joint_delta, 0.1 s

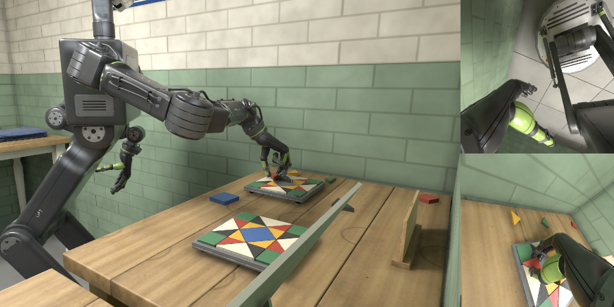R joints 65 36 -79 100 36 -71 66, 543 -121 860, 0 0 -100, 100 4 0, 18, tips 15 30 125, 24 62 125, 6 63 125, -10 43 56, -22 42 51. L joints -60 3 -2 141 0 -108 26, -62 193 755, -86 -22 -46, -39 -32 87, 96, tips 15 12 123, 21 -106 124, 4 -106 125, -13 -107 122, -28 -104 102. Torso joints 421. Base. Camera 298 -1105 1135, 10 97 -21, 99 -10 0

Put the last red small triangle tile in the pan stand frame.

R500500500500500500500504t500497500i500504500m500503500r500500500l501499500
